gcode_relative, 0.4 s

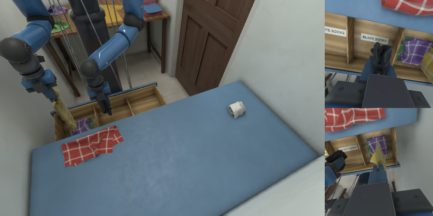R 287 -244 929, 0 0 -100, 0 -100 0, 3. L 289 -63 803, 0 0 -100, 0 -100 0, 27. Base. Camera 868 -17 1444, -55 27 -79, 41 91 2

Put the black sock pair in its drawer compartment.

T1 G91 G1 X0.0 Y0.0 Z0.0 A0.0 B0.0 C0.0 S0.0
T2 G91 G1 X2.8 Y-5.6 Z-37.7 A0.0 B0.0 C0.0 S26.4
